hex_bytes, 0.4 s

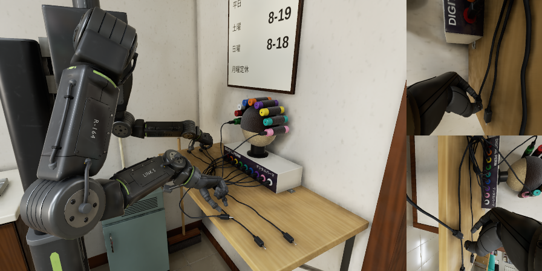R 48 399 585, 54 73 -42, 61 0 79, 10, tips 13 24 104, 13 55 105, 5 37 62, -8 34 56, -18 33 50. L 4 416 1137, -11 73 67, -99 0 -16, 2, tips 13 -29 104, 13 -50 105, 5 -37 56, -8 -34 51, -18 -33 46. Base. Camera 444, -1 29 96, 100 2 0

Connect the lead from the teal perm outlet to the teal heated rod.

8027FE7FB800800800E1E80080080080080080080080080080080080080080080075596D4AD9D77F29F3FFF8008008008008008008017F87DE8017F47E27FE7F87F3800800800
